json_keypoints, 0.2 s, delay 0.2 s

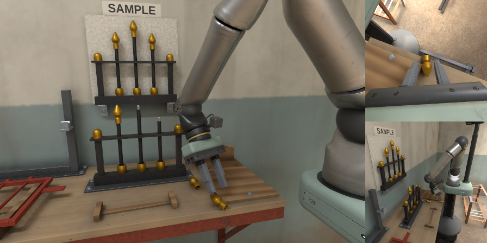R 362 -98 45, -22 47 -85, 90 43 1, 33. Base. Camera 550 364 312, -21 -96 -19, -98 21 -1
{"arm": {"points": [387.7, -155.0, 148.0, 337.8, -109.9, 45.1, 386.0, -86.7, 45.8]}, "base": [0.0, 0.0, 0.000]}

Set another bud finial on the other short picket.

{"arm": {"points": [382.2, -138.7, 119.4, 332.0, -94.1, 16.5, 380.0, -70.5, 17.2]}}
